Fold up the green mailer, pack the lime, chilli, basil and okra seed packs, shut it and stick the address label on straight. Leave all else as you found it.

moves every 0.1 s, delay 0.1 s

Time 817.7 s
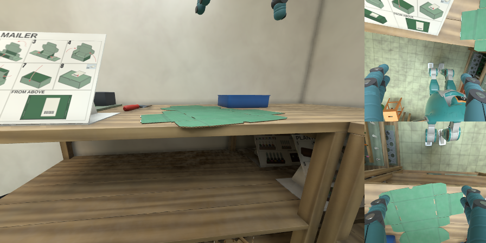C512 R528464312500600500402500481126t500425646i512574647m488574647e598426296 L431446299500600500598500518126t500575645i512426647m488426647e384424252 E489513

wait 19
R500498500 L500498500
R500493500e499503506 L500493499e501493498
R500487499e498502510 L500487499e501486497
R501482500501500500500e498496508 L501481499501500500500e501480497
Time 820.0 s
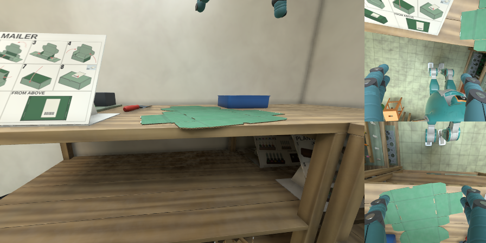C512 R528463312500600500402500481126t500425646i512574647m488574647e598428297 L431445298500600501598500518126t500575645i512426647m488426647e384424252 E489513

R501476500e497491506 L500476500e502478497
R500471499e494489506 L500471499e504477499
R500475499e495487504 L500475499e503478499
R500476500e497484502 L501476500e503477498
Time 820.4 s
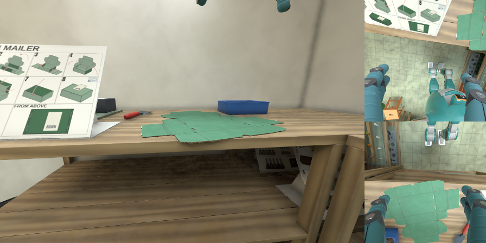C512 R528461310500600501402500481126t500425646i512574647m488574647e596433299 L431443297500600501598500518126t500575645i512426647m488426647e386424250 E489513

R500478500e498483500 L500477500501500500500e502478497
R500479499501500500500e499483499 L500479499e501479497
R500479499e499483498 L500480499e501479497
R500477499e498481498 L500477499e503477497
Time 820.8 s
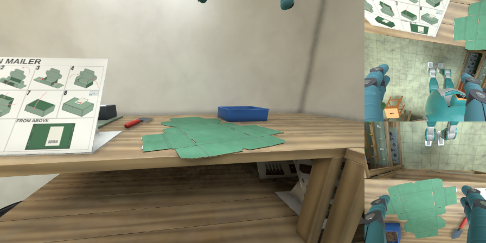C512 R528462309500600502402500482126t500425646i512574647m488574647e595436298 L431443296500600502598500518126t500575645i512426647m488426647e387424248 E489513

R500477500e498481497 L500477499e503477497
R500478500e499481496 L500478499e503478497
R500478499e499480495 L501478499501500501500e503477496
R500478499e499480494 L500478499e503477495
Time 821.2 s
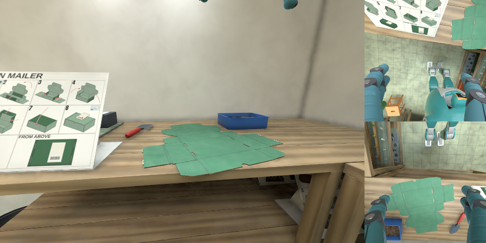C512 R528463307500600502402500481126t500425646i512574647m488574647e595439295 L432444294500600502598500518126t500575645i512426647m488426647e388425245 E489513

R500477500e498480493 L500477500e505477495
R500480500e498482492 L500480501e505479495
R500484501e498484491 L500484501e506481494
R499488502e498487490 L499488502499500499500e506482493
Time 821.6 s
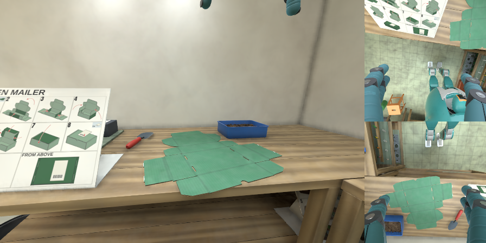C512 R529466306500600502402500481126t500425646i512574647m488574647e594443291 L432448292499600503598500518126t500575645i512426647m488426647e391428242 E489513

R499496503499500500500e497495494 L499496504498500499500e506488495
R499502503498500500500e498501498 L499502505
R500505503e499505502 L499506504499500500500
L500500501500500500500
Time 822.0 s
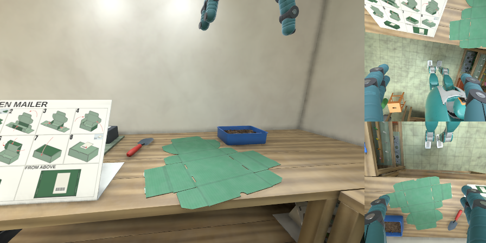C512 R529473307500600499402500481126t500425646i512574647m488574647e593448288 L432455294500600500598500518126t500575645i512426647m488426647e393431239 E489513

hold
hold
hold
B501497500
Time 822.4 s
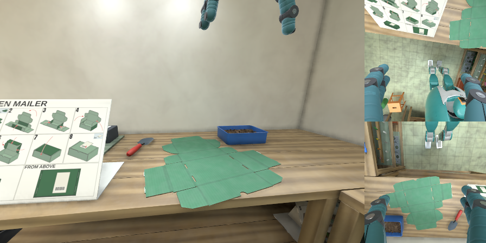C512 R529472307500600500402500481126t500425646i512574647m488574647e593448288 L432454294500600500598500518126t500575645i512426647m488426647e393431240 E489513

B504493501
B507487502
B510482502
B512477502
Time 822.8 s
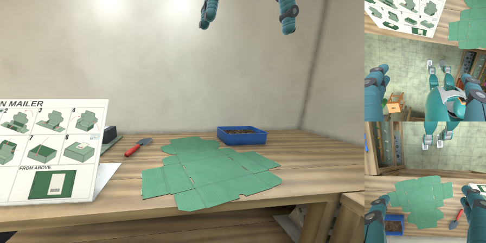C512 R529472307500600500402500481126t500425646i512574647m488574647e592448288 L432454294501600501598499518126t500575645i512426647m488426647e392431239 E489513

B514473502
B516470503
B518467504
B519465504
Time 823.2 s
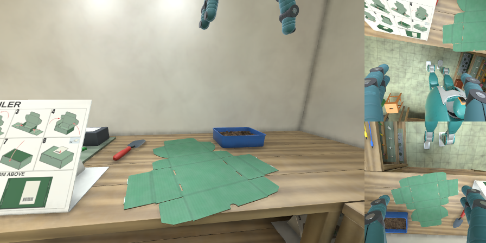C512 R529472307500600500402500481126t500425646i512574647m488574647e591448287 L432454294500600501598499518126t500575645i512426647m488426647e392431239 E489513

B519463504
B520463504
B520464504
B519465503
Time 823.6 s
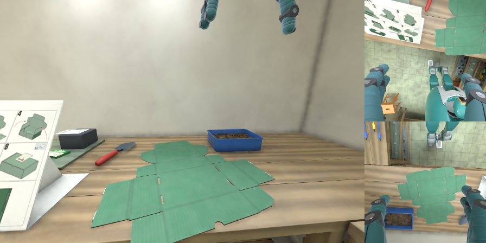C512 R529472307500600500402500481126t500425646i512574647m488574647e593448288 L432454294500600501598500518126t500575645i512426647m488426647e393430240 E489513

B518466503
B516469503
B514473503
B512477503
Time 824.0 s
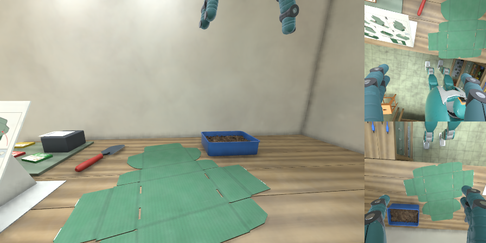C512 R529472307500600500402500481126t500425646i512574647m488574647e592448288 L432454294500600500598500518126t500575645i512426647m488426647e393430239 E489513

B510481502
B508486502
B505491501
hold
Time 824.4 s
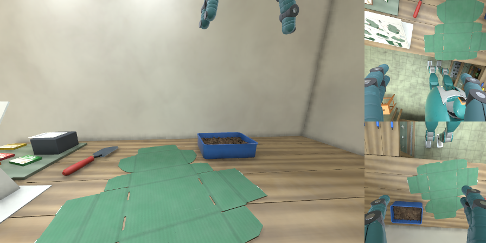C512 R529472307500600500402500481126t500425646i512574647m488574647e592448288 L432454294500600500598500518126t500575645i512426647m488426647e392430239 E489513

hold
hold
hold
hold
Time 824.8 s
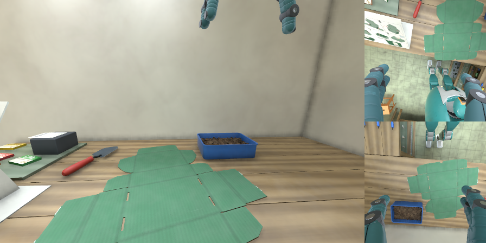C512 R529472307500600500402500481126t500425646i512574647m488574647e593448288 L432454293500600501598500518126t500575645i512426647m488426647e393430240 E489513

hold
hold
hold
E504507
